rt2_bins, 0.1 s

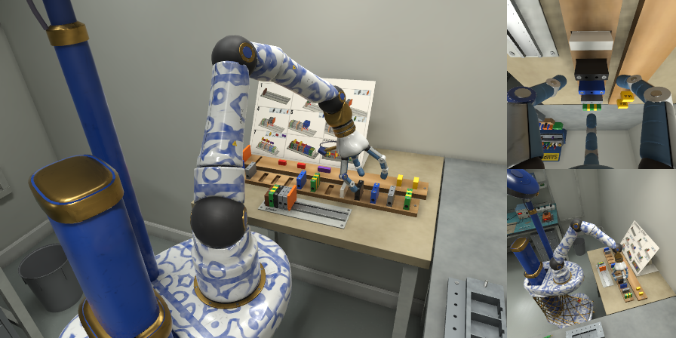R 556 -28 79, 14 -39 -91, 97 -14 21, 83, tips 0 -50 146, 43 25 147, -43 25 147. Base. Camera -259 -495 675, 56 65 -51, 72 -68 -9

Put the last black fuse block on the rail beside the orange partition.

0 128 128 122 128 128 128 118 128 133 128 124 125 128 132 126 128 128 128 128
